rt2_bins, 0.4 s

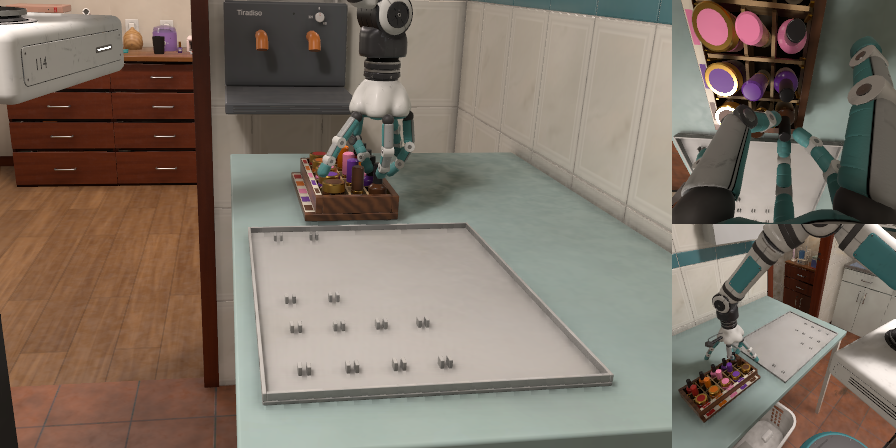R 547 342 87, 0 0 -100, 80 -59 1, 23, tips 0 -20 147, 102 -33 138, 12 16 146, -11 16 146, -101 -33 139. Base. Camera 569 -847 394, -7 94 -33, 100 9 3

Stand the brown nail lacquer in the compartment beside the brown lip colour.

0 128 128 150 128 128 128 219 128 128 128 132 126 125 128 128 128 128 128 128 123 126 124 128 128 128
